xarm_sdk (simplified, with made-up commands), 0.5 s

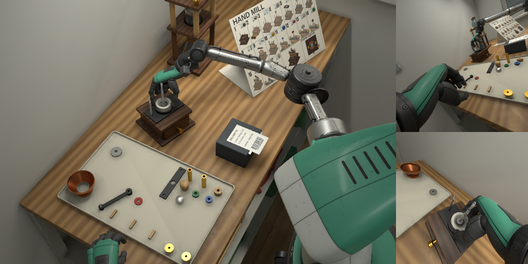R 617 -433 962, 0 30 -96, 100 3 1, 30, tips 13 16 124, 15 78 125, 6 45 63, -10 43 56, -22 41 51. L 564 85 968, 1 -55 -83, -41 76 -51, 16, tips 15 -32 124, 21 -62 125, 4 -62 125, -13 -63 122, -28 -65 109. Base. Camera 256 473 2004, 16 -61 -78, -97 -25 -1
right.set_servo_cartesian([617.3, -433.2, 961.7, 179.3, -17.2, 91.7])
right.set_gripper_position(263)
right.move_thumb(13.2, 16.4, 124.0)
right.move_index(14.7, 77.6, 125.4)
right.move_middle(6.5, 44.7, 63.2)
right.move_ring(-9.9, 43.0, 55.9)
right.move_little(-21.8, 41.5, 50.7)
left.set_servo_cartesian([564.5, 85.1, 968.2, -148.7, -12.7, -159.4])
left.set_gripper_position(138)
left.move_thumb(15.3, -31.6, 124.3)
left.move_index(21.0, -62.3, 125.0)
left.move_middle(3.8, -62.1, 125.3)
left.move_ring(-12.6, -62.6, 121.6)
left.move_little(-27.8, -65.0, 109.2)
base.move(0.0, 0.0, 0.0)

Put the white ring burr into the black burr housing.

right.set_servo_cartesian([617.5, -433.3, 961.3, 179.3, -17.2, 91.8])
right.set_gripper_position(357)
right.move_thumb(14.3, 8.4, 124.1)
right.move_index(14.8, 85.2, 125.4)
right.move_middle(6.5, 43.7, 68.1)
right.move_ring(-9.9, 42.0, 57.9)
right.move_little(-21.8, 40.5, 51.7)
left.set_gripper_position(139)
left.move_thumb(15.4, -31.4, 124.3)
left.move_index(21.0, -62.4, 124.8)
left.move_middle(3.9, -62.6, 125.0)
left.move_ring(-12.6, -63.1, 121.7)
left.move_little(-27.8, -64.2, 109.2)
base.move(-0.1, -0.1, 0.0)
